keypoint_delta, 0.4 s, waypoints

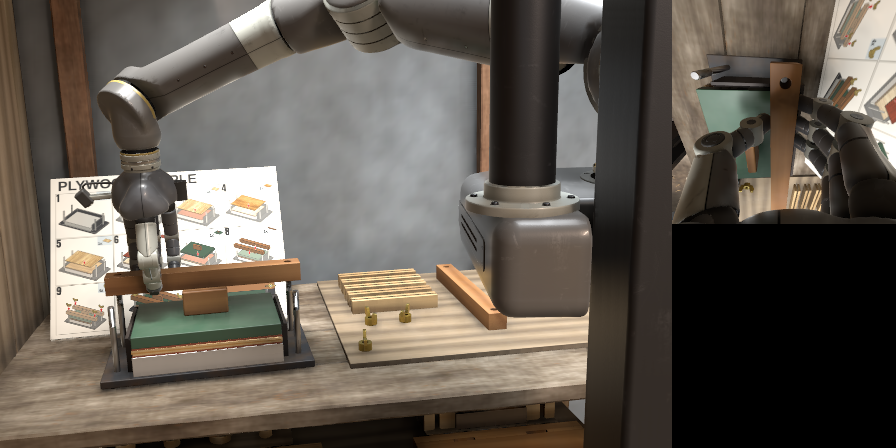R -305 313 1098, 0 100 9, -18 -9 98, 26, tips 0 -28 175, 30 21 177, 0 22 178, -30 22 178. Base. Camera 1265, -1 21 98, 100 3 0

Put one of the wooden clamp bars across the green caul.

R499520499499499515504501486t500525491i500488496m500486496r500487495 B500500500
